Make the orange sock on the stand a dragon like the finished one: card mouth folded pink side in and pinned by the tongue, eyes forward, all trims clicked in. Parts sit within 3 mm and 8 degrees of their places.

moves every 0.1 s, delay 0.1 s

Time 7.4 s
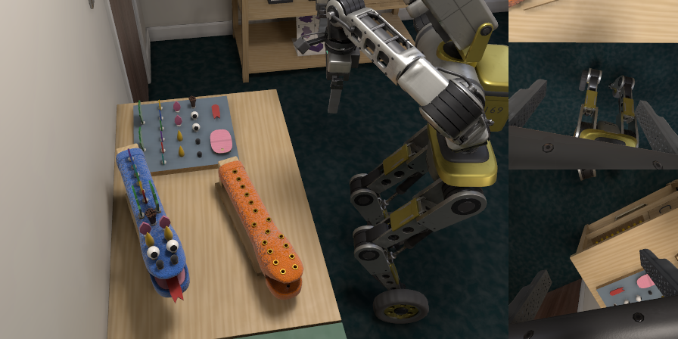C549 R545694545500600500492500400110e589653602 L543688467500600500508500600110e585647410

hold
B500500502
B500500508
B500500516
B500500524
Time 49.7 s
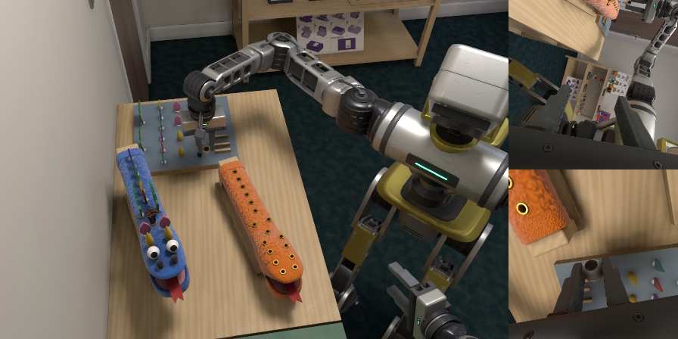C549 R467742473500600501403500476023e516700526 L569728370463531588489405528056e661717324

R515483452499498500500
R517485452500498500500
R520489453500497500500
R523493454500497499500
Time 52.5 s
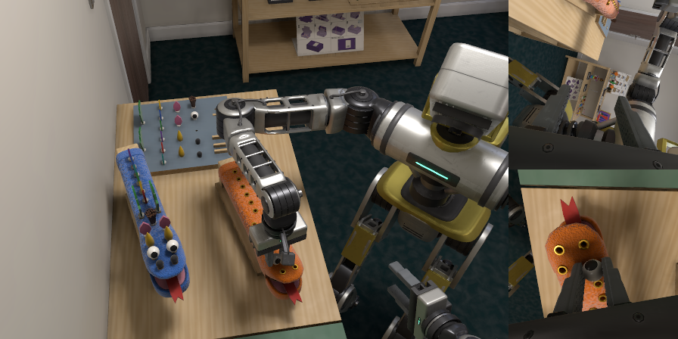C549 R510739387500600499408499461023e487696455 L569727371463531588489405528056e661717324

R499507501e500499501
R499500501
R499498500
hold
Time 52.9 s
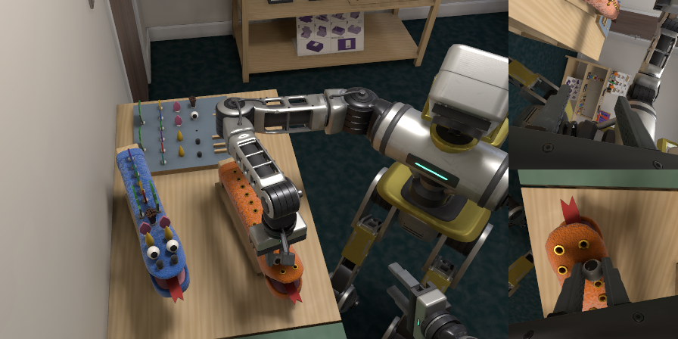C549 R510739387500600499408500461023e487696455 L569728370463530588488405528056e661717324

hold
hold
R499500500500500499512
R499501500
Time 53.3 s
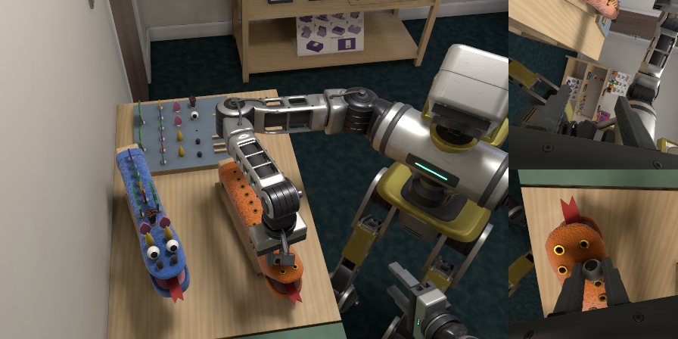C549 R510739387500600499408500461025e487696455 L569728370463531588489405528056e661717324

R500500500
R500497500
R500486500
R499476503
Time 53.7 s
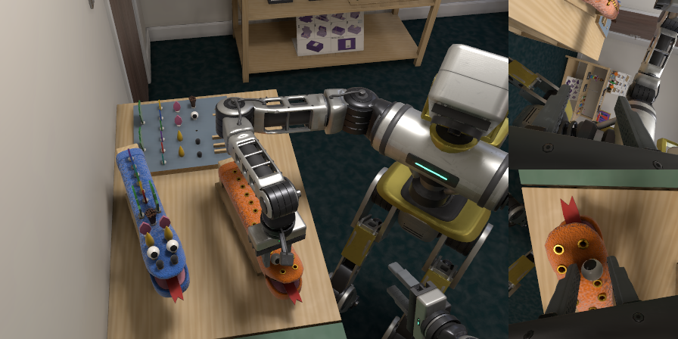C549 R510738387501600500408501461035e487696455 L569728370463531588489405528056e661717324

R494473515
R488476529501501500500
R483486541500502500500
R481496546500502500500
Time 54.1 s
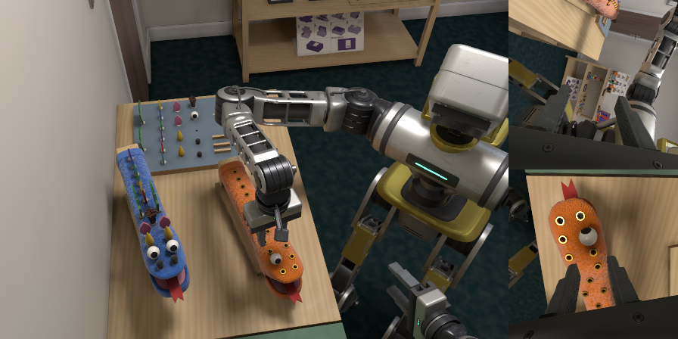C549 R506728396501600500408500462035e487692460 L569728370463530588489405528056e661717324

R480501548501502500500
R480502548501502500500
R481504549500502500500
R481506549500502500500
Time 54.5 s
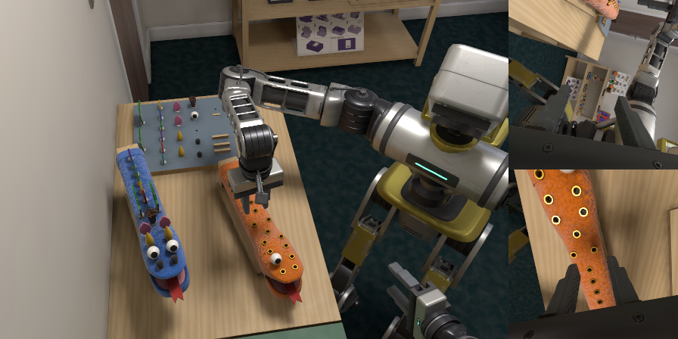C549 R498728417501600499406500465035e488694483 L569728370463530588489405528056e661717324

R480508547501502500500
R480509547501502500500
R481511547501502500500
R481512547500503500500
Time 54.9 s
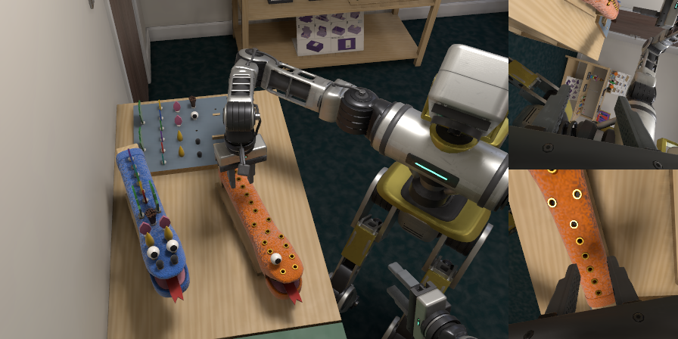C549 R490732438501600500405500468035e497697505 L569728370463530588489405528056e661717324

R481512547500503500500
R480512547e529505531 Le499500500
R480512546501502500500
R480512546501503500500
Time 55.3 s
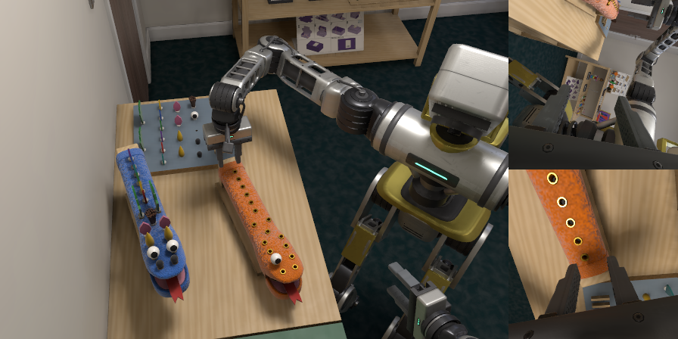C549 R481737459501600499404501471035e510699521 L569728370463531588489405528056e661717324

R481512547500503500500
R481512547500503501500e525503516
R481512547e521504512
R480512546501502500500e518502511
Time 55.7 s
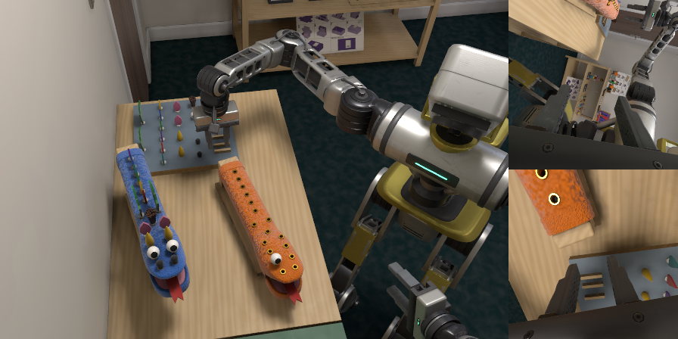C549 R473742480500600500403500475035e522700530 L569728370463531588489405528056e661717324

R480512547500503500500e513499507
R480512547e510501505
R481512547501502501500e506500503
R481512546501502501500e502499501
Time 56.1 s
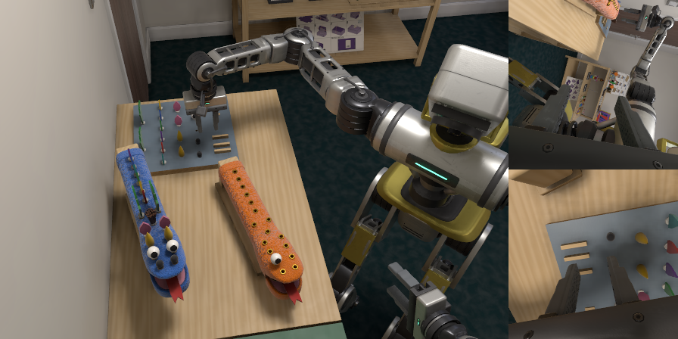C549 R465748501501600499402501478035e528701533 L569728370463531588489405528056e661717324

R480512546500502500500e498501499
R480512546500502500500e494501497
R481512545501502501500e491501496
R482510543501502501500
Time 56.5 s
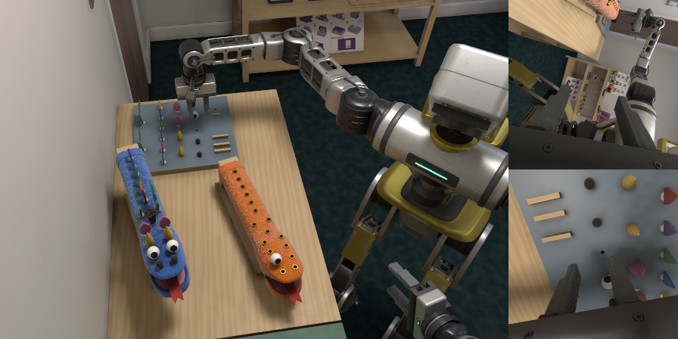C549 R457753522501600500402501482035e528701533 L569727370463531588489405528056e661717324

R485509535
R488506525
R493503513
hold
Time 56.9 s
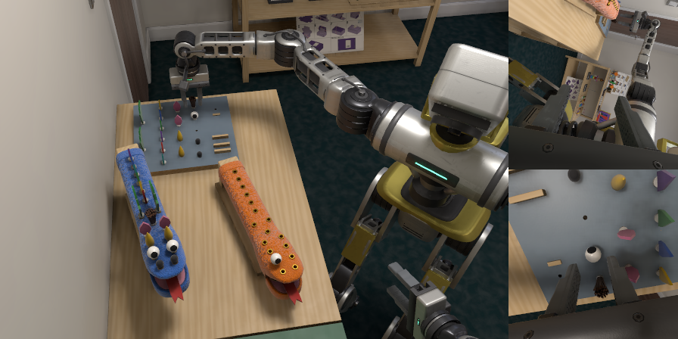C549 R451756536501600500401501483035e523701531 L569728370463531588488405528056e661717324

hold
hold
R501515500500501500500
R503530500
